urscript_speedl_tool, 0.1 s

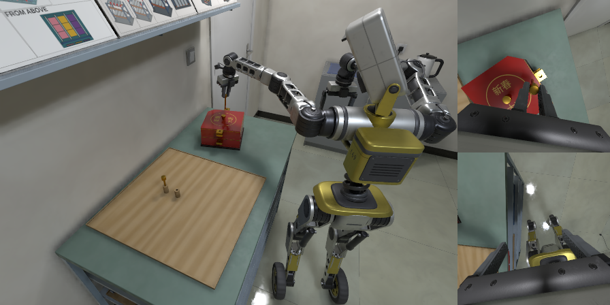R 488 511 972, 0 100 0, 100 0 -6, 110. L -8 586 1267, -12 98 17, 82 0 58, 19. Base. Camera 1664, 1 62 78, 100 -2 0

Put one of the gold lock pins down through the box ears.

speedl(in_tool([0.000, 0.000, 0.000, 0.00, 0.00, 0.00]), a=5) # right
rq_move(0) # right
speedl(in_tool([0.039, 0.056, 0.019, 0.00, 0.00, 0.00]), a=5) # left
rq_move(222) # left
set_base([0.000, 0.000, 0.00])
